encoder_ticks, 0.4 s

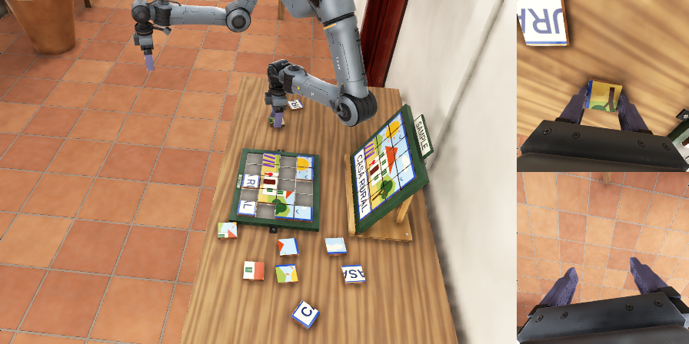R joints 19 1 6 81 -4 -101 -3, 540 -293 941, 0 0 -100, 0 100 0, 94. L joints -16 34 -64 121 0 -84 63, 103 81 859, 0 0 -100, 10 100 0, 56. Torso joints 582. Base. Camera 519 1326 1873, -19 -68 -71, -97 24 3
2266,2064,2117,2973,2008,904,2016,94,1870,2434,1322,3427,2052,1087,2760,56,582,0,0,2048

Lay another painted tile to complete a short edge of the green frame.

2266,2064,2117,2973,2008,904,2016,94,1871,2434,1320,3431,2052,1084,2761,45,582,0,0,2048
